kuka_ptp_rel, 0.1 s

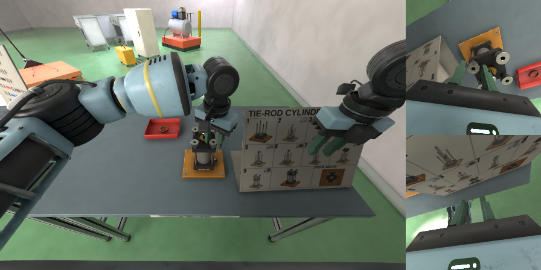R joints 124 65 -80 120 101 -103 -119, 417 -309 220, 1 1 -100, -9 -100 -1, 30. L joints 120 6 -85 84 93 -96 43, 488 -33 175, 0 0 -100, 57 82 0, 35. Torso joints 414. Base. Head 0 45. Camera 191 0 503, 71 0 -71, 0 -100 0

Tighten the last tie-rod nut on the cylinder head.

L: PTP_REL {A1 -0.06, A2 0.02, A3 0.16, A4 -0.16, A5 0.12, A6 -0.10, A7 12.10}
